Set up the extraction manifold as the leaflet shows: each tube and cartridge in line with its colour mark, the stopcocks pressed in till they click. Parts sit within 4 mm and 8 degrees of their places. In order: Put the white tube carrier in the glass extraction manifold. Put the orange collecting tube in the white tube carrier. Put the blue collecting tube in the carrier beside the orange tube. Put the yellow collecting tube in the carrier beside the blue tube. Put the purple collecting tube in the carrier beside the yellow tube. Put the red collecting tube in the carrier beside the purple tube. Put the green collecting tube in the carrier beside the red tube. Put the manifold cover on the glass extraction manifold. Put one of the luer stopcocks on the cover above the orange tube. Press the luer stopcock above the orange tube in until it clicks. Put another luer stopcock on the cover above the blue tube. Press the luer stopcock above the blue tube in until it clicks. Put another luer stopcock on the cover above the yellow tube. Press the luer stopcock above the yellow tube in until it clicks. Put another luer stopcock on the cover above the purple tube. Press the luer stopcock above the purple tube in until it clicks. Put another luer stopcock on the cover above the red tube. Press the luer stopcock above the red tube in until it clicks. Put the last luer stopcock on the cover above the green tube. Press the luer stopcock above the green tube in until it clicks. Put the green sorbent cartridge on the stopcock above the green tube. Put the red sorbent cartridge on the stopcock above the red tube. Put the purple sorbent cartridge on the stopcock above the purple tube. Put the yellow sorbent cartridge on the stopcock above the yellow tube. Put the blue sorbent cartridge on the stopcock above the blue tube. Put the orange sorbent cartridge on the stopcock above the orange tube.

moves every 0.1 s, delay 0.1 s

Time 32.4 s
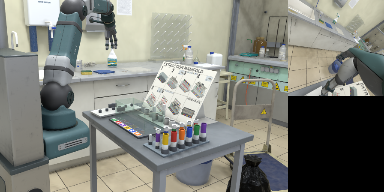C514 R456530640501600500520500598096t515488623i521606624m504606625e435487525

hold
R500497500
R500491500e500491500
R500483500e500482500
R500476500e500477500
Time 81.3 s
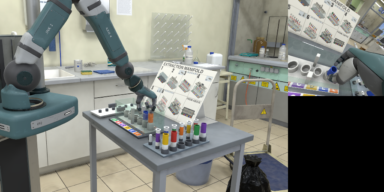C514 R508593546494598519597501526021t515522624i515572625m506543573e440470499

R500477499
R502476495500501500500
R509481483499503500500
R517487470498505500500
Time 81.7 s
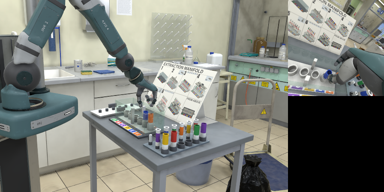C514 R509584544494598519597501525021t515522624i515572625m506543574e435466496

R521494460498507499500
R521498455498508499500
R520501452497508499500
R519503450497508500500
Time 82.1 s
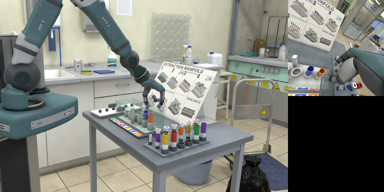C514 R517581528497599517599500515021t515522624i515572625m506543574e434465490

R517504449497509500500
R514504448497508499500
R511505447497508499500
R510507448497508500500
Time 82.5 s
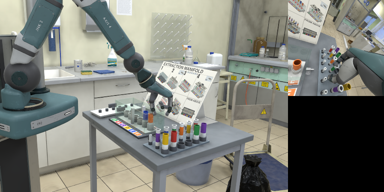C514 R523583508499599513600500503021t515522624i515572625m506543574e437465485

R508509450497508500500
R505511454497507500500
R502512465498505500500
R501512477499503500500
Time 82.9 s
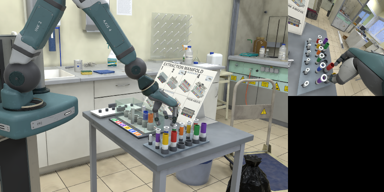C514 R526587489500600510600500492021t515522624i515572625m506543574e440467480

R500508488
R500503495
R500500498500500499500
R500500499
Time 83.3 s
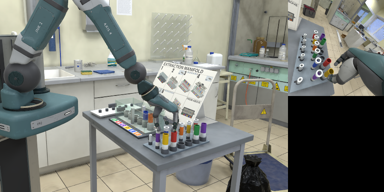C514 R526590485501600509600500491021t515522624i515572625m506543574e443468478

R500500499500500500500
R500501500t500505500i500496500
R500505500
R500511500i500496500
R500513500t500504500i500495500
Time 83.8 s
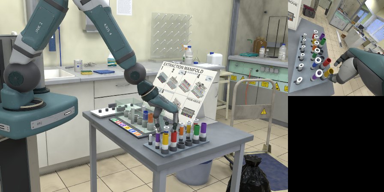C514 R526590485501600509600500490017t515525624i515569625m506543574e443468478

R500512500t500504500
R499507500t500504500i500495500
R500503500t500504500i500495500
Rt500504500i500495500
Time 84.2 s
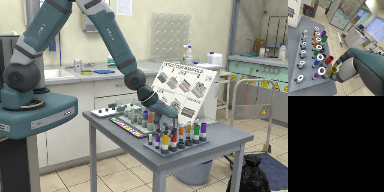C514 R526595485501600509600500490010t515529624i516565625m506543574e447470478

R500498500t500502499i500498499
R500491500t501506498i501494498m500500498
R500481500t501509497i501491497m500500497
R500471501t501510497i501491497
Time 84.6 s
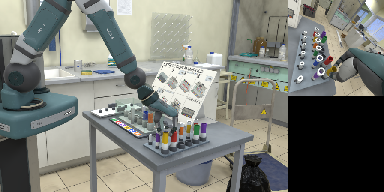C514 R526593485501600509600500490008t515530624i516563625m506543573e446470478

R499465504500499500500i502490497m500500497
R499459513500497500500i502490497m500500497
R499456523500495500500m500500497
R497462535500492501500m500500497
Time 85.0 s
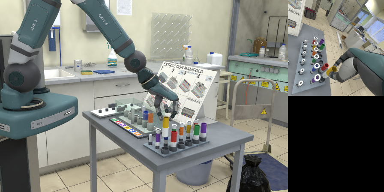C514 R526577488501600509600500493007t515531624i516562625m506544569e435464478

R495471545500489501500
R492482552500488500500m500500497
R489490555500488500500
R486497556500487500500m500500497
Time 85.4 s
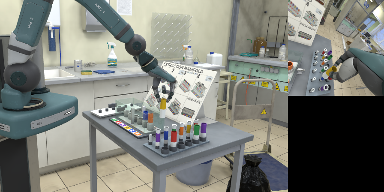C514 R523567506499600508600500509007t515531624i516562625m507544566e427461481

R484501556500487500500
R481503556501487500500
R478503555501488500500m500501498
R475504554501487500500
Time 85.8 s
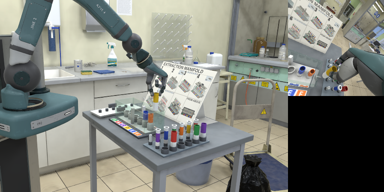C514 R517567528498600508596500527007t515531624i516562625m507544564e426461486

R473506552501487500500
R471510550501487500500
R472515546500488500500
R479524532500492500500
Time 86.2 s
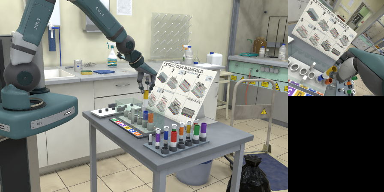C514 R506570548497600507590500544008t515531624i516562625m507545562e425462491

R488532518501496501500
R495533507
R498528503
R499516501
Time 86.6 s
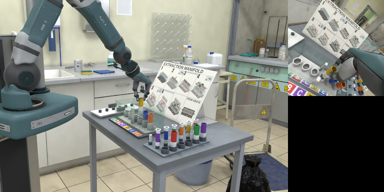C514 R502582555495600507587500549008t515531624i516562625m507545562e431465498

hold
hold
hold
R500504499500500499500
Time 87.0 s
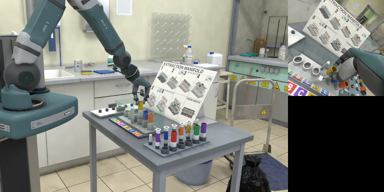C514 R502584555496600508587500549008t515531624i516562625m507545562e433467499

R500509499501499498500
R500514499
R500517499
R500517499500500500500
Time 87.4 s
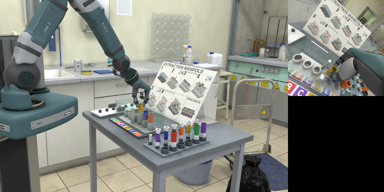C514 R502589555497600508587498549008t515531624i516562625m507545562e435468501

R500514499
R500507500
R500502500
hold
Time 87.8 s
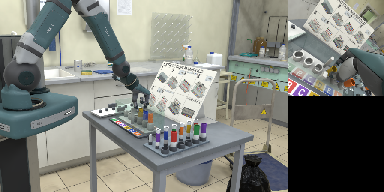C514 R502593555497600508587498549008t515531624i516562625m507545562e438470503

hold
Rt500505499i500495499
Rt500499500i500499500
Rt500498500i500502500
Rt500496500i500504500
Rt500493500i500508500m500500502
Rt500493500i500508500m500499507
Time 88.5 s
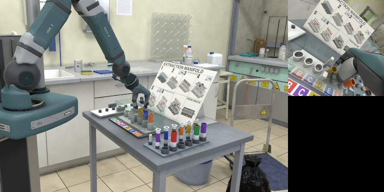C514 R502593555497600508587498549011t515529624i516565625m507545562e438470503

Ri500505500m500499509
Rm500499507
R500495500m500500505
R500486500m500500503
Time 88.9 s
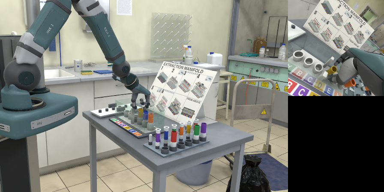C514 R502593555497600508587498549021t515522624i516572625m507543571e438470503

R501479500
R502475499
R511478496500503500500m500500501
R527484492501506501500
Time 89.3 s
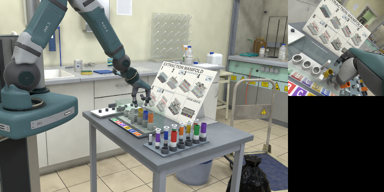C514 R503586555498600508587498549021t515522624i516572625m507543573e434467500

R540491488501509501500
R547497484501510501500
R549500480501511501500
R549502477501511500500
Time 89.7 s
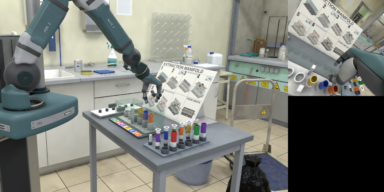C514 R517581550497599510592499539021t515522624i516572625m507543574e438469498

R548503475501510500500
R546503473501510500500
R545503471501510500500
R544503469501510500500
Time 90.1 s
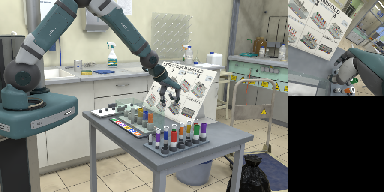C514 R537582541497599512597500525021t515522624i516572625m507543574e449474497

R543505468501510500500
R542506466501510500500
R540507466501509499500
R536508466501509499500
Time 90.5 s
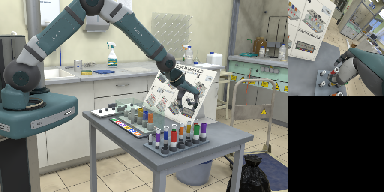C514 R555584528498599514599500510021t515522624i516572625m507543574e458481494

R529510471501507500500
R520512479501505500500
R511510488
R504505494500501499500
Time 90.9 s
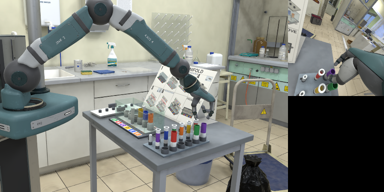C514 R567588517499599515600501500021t515522624i516572625m507543574e466488490

hold
hold
hold
R500505500t500504500i499496500
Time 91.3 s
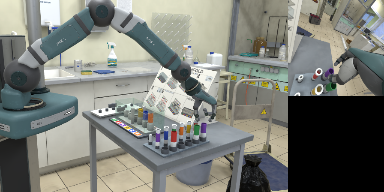C514 R568590516500599515600500499021t515522624i516572625m507543574e467489490

R500510500
R500513500i500495500
R500512500t500503501i500495500
R499508500t500503501i500495500
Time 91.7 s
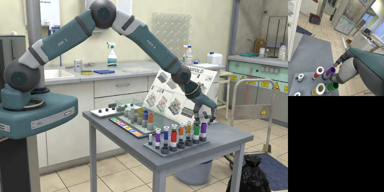C514 R568594516500599515600500499015t515525624i515568625m507543574e468491490

Rt500503500i500495500
Rt500505500i500495500
R500498500t500505500i501495500
R500490500t500501500i500498500
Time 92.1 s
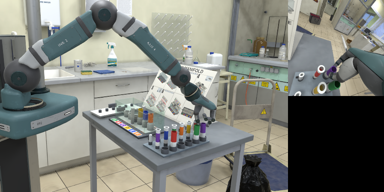C514 R568595516500599515600500499010t515529625i515563626m507543574e469492490

R500480500t500504498i501495498m500500499
R499471501t501508497i501491497m500500497
R497465503t501511497i502490497
R491460511500498500500m500500497
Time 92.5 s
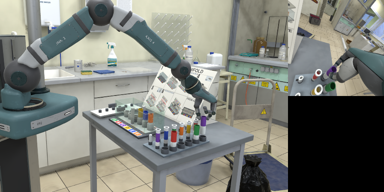C514 R568586516500599516600500499008t515529624i515561625m507543572e466488490

R484457519500496500500i501490497m500500497
R475462527500494500500i501490497m500500497
R468471532500493501500m500500497
R463482536500492501500
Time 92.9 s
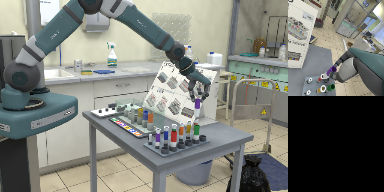C514 R560570525500599516600499506008t515530624i515561625m507544569e457479491

R461489538500492501500m500500497
R458495537500491500500
R456499536500491500500
R454502534500491500500m500500497
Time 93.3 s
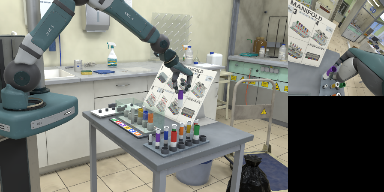C514 R546566538498599515599500516008t515530624i515561625m507544566e446472494

R453502533500491501500
R452502531500491501500
R450502529500491501500m500501499
R449503526500491500500
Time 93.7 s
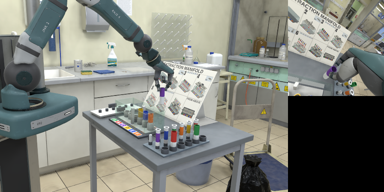C514 R524567552496599515595500531008t515530624i515561625m507544563e437467496

R448505524500490500500
R448509522500490501500
R451513519500491501500
R466523512500494501500
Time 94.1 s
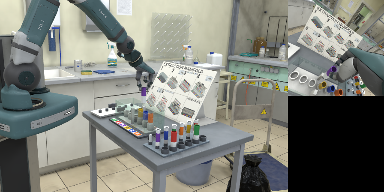C514 R503570561494599514590500544009t515530624i515561625m507545563e428464496

R482532507500497500500
R494533504
R498527502
R499515500
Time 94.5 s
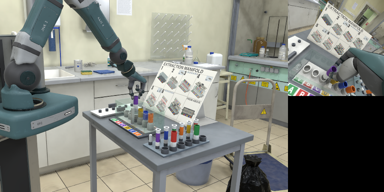C514 R496582564493599514588500548009t515530624i515561625m507545563e430465500

R499505500500500500500
hold
hold
R501505499500501500500
R502510499501501500500
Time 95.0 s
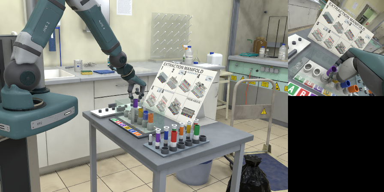C514 R496584564493599514588500548009t515530624i515561625m507545563e432467502

R502515499
R501517500
R500516500
R500512500
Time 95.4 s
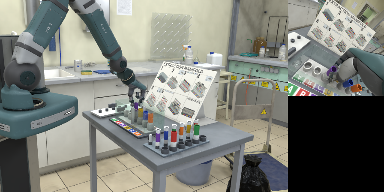C514 R497590563493599514588500547009t515530624i515561625m507545563e435469505

R500507499
hold
hold
R500500500
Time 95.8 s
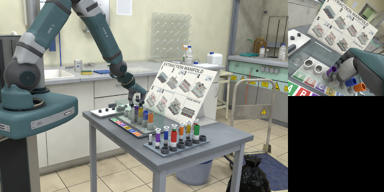C514 R497593563493599514588500547009t515530624i515561625m507545563e437471506

Rt501508498i501492498
Rt500503499i500497499
Rt500499500i500501500
Rt500497500i500503500
Rt500495500i500505500
Rt500491500i500511500m500500502
Rt500494500i500508500m499499507
Rt500497500m499498508
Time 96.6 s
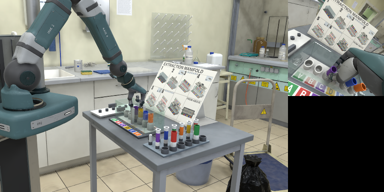C514 R497593564493599514588500547017t515524624i515567626m507545563e437471506

Rm500499508
Rm500500505
R500498500m500500502
R500490500m500501502
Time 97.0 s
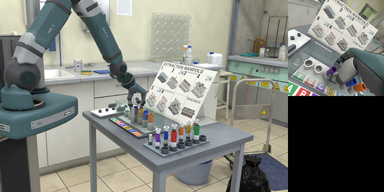C514 R497593564493599514588500547022t515521624i515572626m506543573e437471506

R500481499
R502475497500501500500
R506475493500502501500
R517481483500506501500
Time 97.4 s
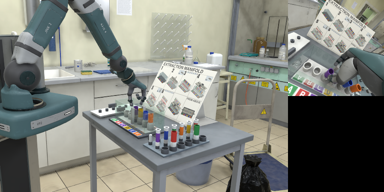C514 R497587563493599514589499546022t515521624i515572626m506544574e433468503

R527488470501510500500
R533495461502513500500
R534498457501514500500
R534501454501514500500
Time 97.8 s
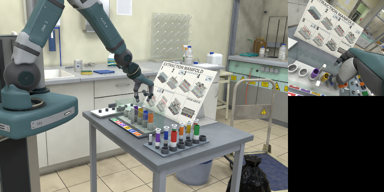C514 R506581553494598517594500534022t515521624i515572626m506544574e433466497

R532502452501514500500
R529503450501514500500
R527503448501513500500
R525504447500513500500
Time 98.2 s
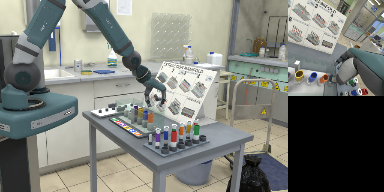C514 R519582534497598520599500515022t515521624i515572626m506544574e437467492

R523504446501514500500
R520505445501514500500
R518506445501513500500
R515508446500513500500
